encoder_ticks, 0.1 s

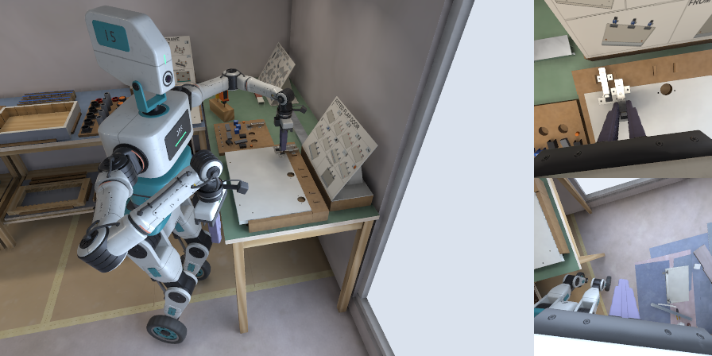R joints 97 68 -68 112 104 -115 47, 379 -340 279, 0 0 -100, 0 -100 0, 0. L joints 83 67 -83 95 -93 91 52, 461 396 111, -1 0 -100, 40 -92 -1, 16. Torso joints 377. Base. Camera 636 -933 1028, -14 76 -64, 98 19 1
3148,2825,1276,3319,3226,737,2581,0,2987,2809,1106,3131,991,3084,2635,16,377,0,0,2048

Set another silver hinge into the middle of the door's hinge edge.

3148,2826,1276,3319,3226,737,2580,0,2987,2713,1110,3079,980,3087,2676,0,377,0,0,2048
